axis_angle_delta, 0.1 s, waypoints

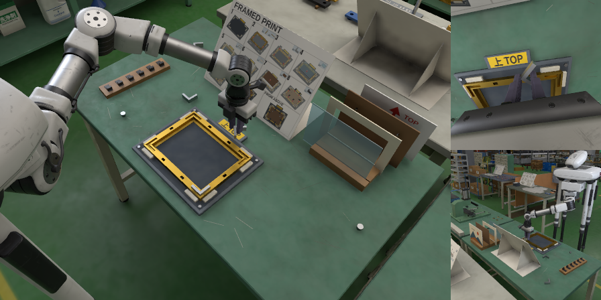R 746 -188 78, 0 0 -100, -19 -98 0, 19. Base. Camera 91 -531 931, 52 30 -80, 51 -86 1

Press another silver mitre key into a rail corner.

position: 0.7 8.6 0.0; rotation: -0.01 0.01 -1.00 25.4; gripper: 0.0
base: 0.0 0.0 0.0
